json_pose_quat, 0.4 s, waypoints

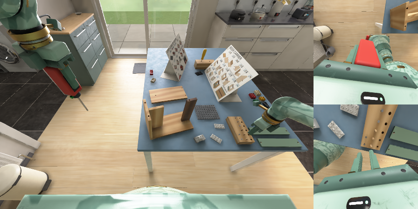R 400 -510 139, 0 0 -100, 45 -89 0, 22. L 401 282 469, 1 2 -100, -24 -97 -2, 42. Base. Head 0 50. Camera 109 0 709, 64 0 -77, 0 -100 0
{"right": {"position": [0.400, -0.510, 0.139], "rotation": [0.001, -0.973, -0.232, 0.001], "gripper": 0.022}, "left": {"position": [0.401, 0.282, 0.469], "rotation": [0.009, -0.993, 0.119, -0.004], "gripper": 0.042}, "base": [0.000, 0.000, 0.000], "head": [-0.001, 0.874]}

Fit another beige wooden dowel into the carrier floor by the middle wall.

{"right": {"position": [0.400, -0.534, 0.093], "rotation": [0.000, -0.979, -0.202, -0.003]}, "left": {"gripper": 0.032}}
